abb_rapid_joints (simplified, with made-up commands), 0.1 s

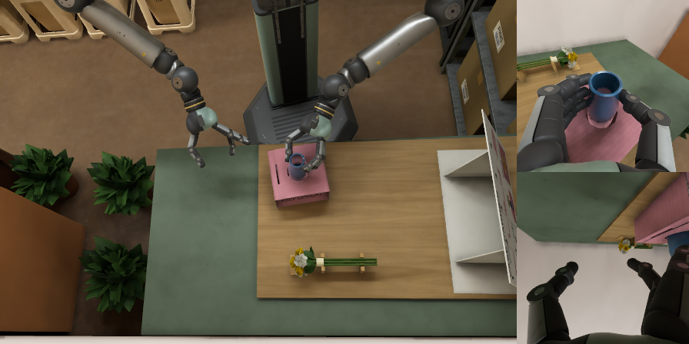R joints -24 79 -36 127 28 -28 -33, 449 -336 994, 82 13 -56, -16 99 -1, 75, tips 0 -48 145, 23 101 131, 0 45 147, -23 99 132. L joints 33 28 -87 101 21 -28 131, 521 -107 979, 68 -64 -37, -68 -73 1, 42, tips 0 31 144, 23 -23 146, 0 -28 147, -23 -31 147. Torso joints 904. Base. Camera 980 -184 2176, -36 -3 -93, 21 97 -11
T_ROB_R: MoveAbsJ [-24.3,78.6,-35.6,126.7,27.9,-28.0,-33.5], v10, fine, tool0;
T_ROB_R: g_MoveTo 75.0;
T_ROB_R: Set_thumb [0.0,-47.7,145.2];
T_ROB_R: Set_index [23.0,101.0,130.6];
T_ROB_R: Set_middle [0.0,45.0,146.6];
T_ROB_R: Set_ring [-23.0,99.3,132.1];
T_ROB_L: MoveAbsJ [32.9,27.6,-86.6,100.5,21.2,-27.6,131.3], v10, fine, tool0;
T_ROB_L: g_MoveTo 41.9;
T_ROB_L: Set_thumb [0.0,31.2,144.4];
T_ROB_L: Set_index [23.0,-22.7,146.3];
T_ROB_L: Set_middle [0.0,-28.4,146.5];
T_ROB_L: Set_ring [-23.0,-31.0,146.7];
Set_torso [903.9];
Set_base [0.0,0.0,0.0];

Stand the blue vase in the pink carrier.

T_ROB_R: MoveAbsJ [-24.3,78.7,-35.6,126.8,27.9,-28.0,-33.5], v10, fine, tool0;
T_ROB_R: g_MoveTo 75.5;
T_ROB_R: Set_thumb [0.0,-47.5,145.3];
T_ROB_R: Set_index [23.0,102.6,129.1];
T_ROB_R: Set_middle [0.0,44.7,146.6];
T_ROB_R: Set_ring [-23.0,102.3,129.3];
T_ROB_L: MoveAbsJ [32.2,26.9,-87.2,98.0,22.0,-25.6,131.3], v150, fine, tool0;
T_ROB_L: g_MoveTo 27.2;
T_ROB_L: Set_thumb [0.0,16.0,141.2];
T_ROB_L: Set_index [23.0,-14.0,144.3];
T_ROB_L: Set_middle [0.0,-18.6,144.5];
T_ROB_L: Set_ring [-23.0,-23.1,145.3];
Set_base [0.2,-0.1,0.0];
